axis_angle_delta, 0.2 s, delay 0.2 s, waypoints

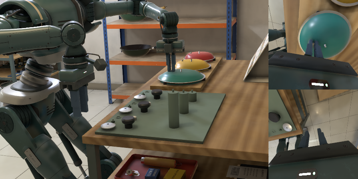R 351 -399 114, 1 -1 -100, -1 -100 1, 29. L 411 297 66, 1 0 -100, 100 3 1, 7. Base. Camera 872 -1310 461, -35 89 -28, 93 35 -6

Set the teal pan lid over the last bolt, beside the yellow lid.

right position: 0.0 0.0 0.0; rotation: 0.56 0.50 0.66 0.7
left position: 0.0 0.0 0.1; rotation: -0.14 0.98 0.11 0.1; gripper: 2.0
base: 0.0 0.0 0.0
